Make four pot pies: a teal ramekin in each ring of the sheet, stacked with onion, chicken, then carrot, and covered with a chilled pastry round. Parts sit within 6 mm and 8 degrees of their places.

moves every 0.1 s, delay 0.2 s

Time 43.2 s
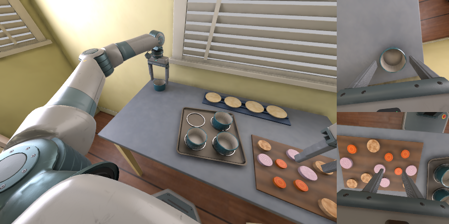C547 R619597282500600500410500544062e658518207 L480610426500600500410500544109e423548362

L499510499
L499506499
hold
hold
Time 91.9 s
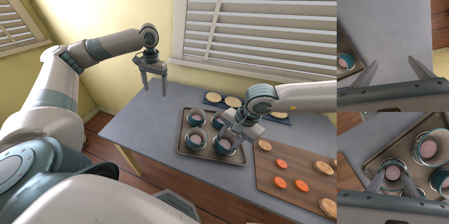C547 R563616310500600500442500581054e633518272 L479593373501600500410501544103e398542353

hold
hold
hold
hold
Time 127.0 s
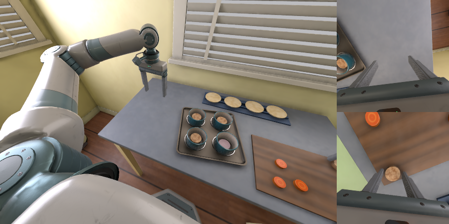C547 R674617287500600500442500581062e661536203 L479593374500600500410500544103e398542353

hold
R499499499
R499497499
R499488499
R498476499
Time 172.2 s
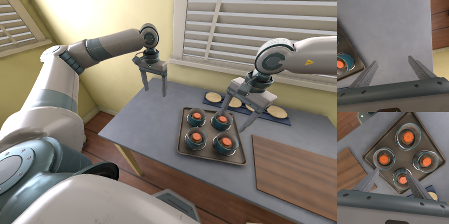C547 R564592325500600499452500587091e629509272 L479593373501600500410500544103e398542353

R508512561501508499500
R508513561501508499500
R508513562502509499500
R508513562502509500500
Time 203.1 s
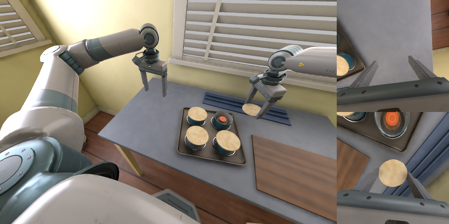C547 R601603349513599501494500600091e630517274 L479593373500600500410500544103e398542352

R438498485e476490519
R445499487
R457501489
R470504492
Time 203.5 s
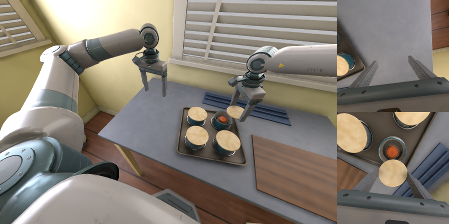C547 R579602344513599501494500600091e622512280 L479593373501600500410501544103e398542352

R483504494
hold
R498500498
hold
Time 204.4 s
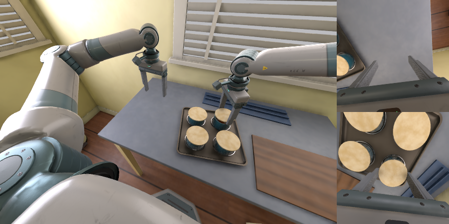C547 R569604342512599501494500600091e619513283 L479593373501600500410501544103e398542352

hold
R500500498500500500519
hold
hold
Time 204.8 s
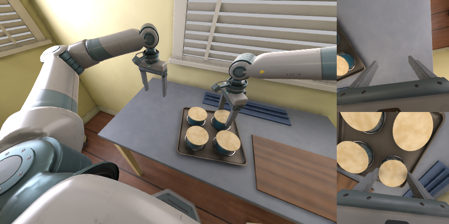C547 R569607342512599501494500600094e619514284 L479593373501600500410501544103e398542352

hold
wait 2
R501489498
R502479495
R507469485501500501500
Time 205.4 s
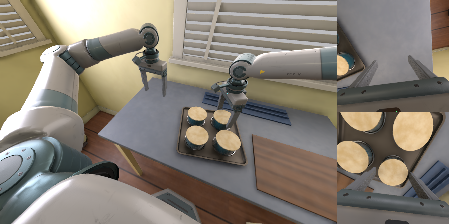C547 R569607342512599500494500600110e619514284 L479593373501600500410501544103e398542352

R513466473500500502500
R520468461500500503500e528482463
R524472453500500504500e532484456
R526477449500500504500
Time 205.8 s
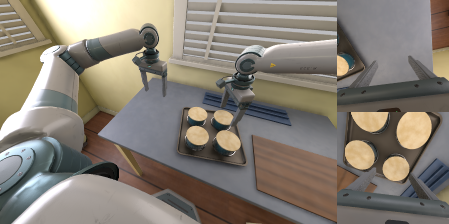C547 R572597336511599501494500600110e625508276 L479593373501600500410501544103e398542352

R527479447499500504500
R527480447499500504500
R527481447499500504500
R524484451499500504500e528501448
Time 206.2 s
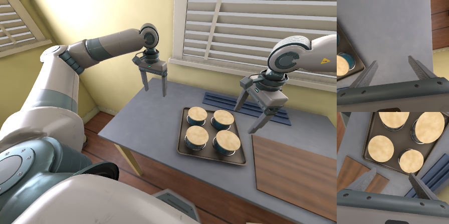C547 R580589320506600501494499600110e637504258 L479593373501600500410501544103e398542353

R521488458499500503500
R515493468499500503500
R510498478499500502500
R505500488
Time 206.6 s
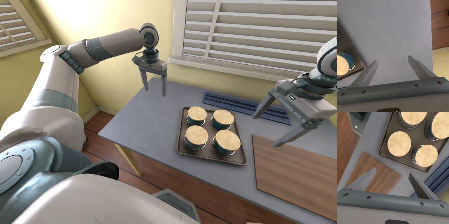C547 R589584304502600501494499600110e646505241 L479593373501600500410501544103e398542353

hold
hold
hold
hold
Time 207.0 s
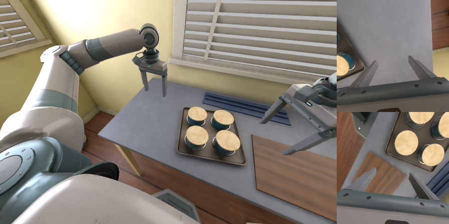C547 R591584300500600501493499600110e648506238 L479593374500600500410500544103e398542353

hold
hold
hold
hold
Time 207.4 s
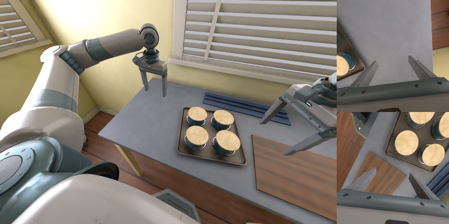C547 R591584300500600500493500600110e648506238 L479593373500600500410500544103e398542353

hold
hold
hold
hold
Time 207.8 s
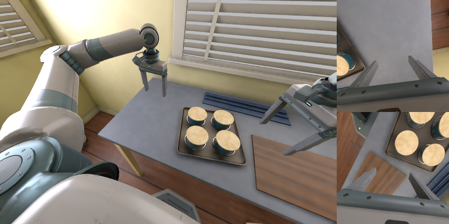C547 R591584300500600500493500600110e648506238 L479593373500600500410500544103e398542353

done
